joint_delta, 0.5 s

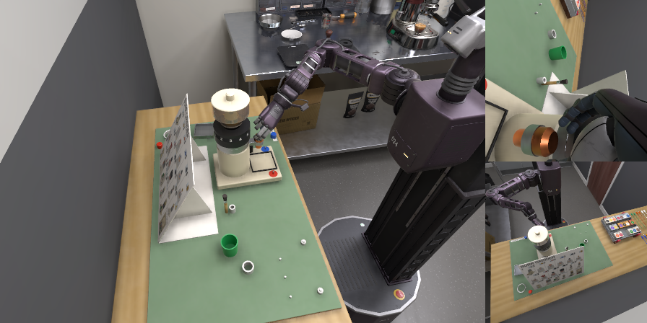R joints 84 70 -82 124 60 -53 -8, 502 -211 993, 48 -28 -83, 50 86 0, 39, tips 12 13 105, 20 65 106, 5 65 106, -9 34 55, -18 33 50. Torso joints 635. Base. Camera 684 538 1665, -11 -68 -73, -98 18 -2

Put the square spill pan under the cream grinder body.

R515527518545500467548488t500504499i500497499m500498499r500500500l500500500 B500500500
